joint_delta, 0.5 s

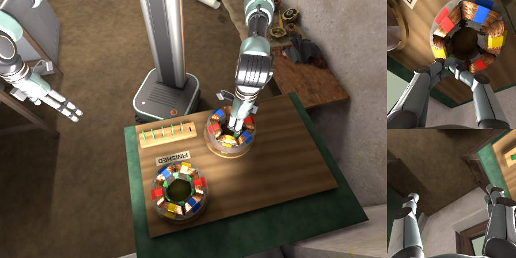R joints 52 -21 34 -13 -89 -72, 626 -19 220, 0 0 -100, 0 100 0, 126, tips 0 -75 146, 12 74 147, -12 74 147. L joints 7 43 79 39 -82 -20, 464 534 159, 10 7 -99, -97 22 -8, 0, tips 0 4 144, 12 -3 146, -12 -8 146. Torso joints 822. Base. Camera 807 503 756, -43 -15 -89, -34 94 0

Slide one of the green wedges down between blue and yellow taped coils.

R501500498500501500500i500500500m500500500 L507485485481505497501t500493497i500506497m500508496 B500500500
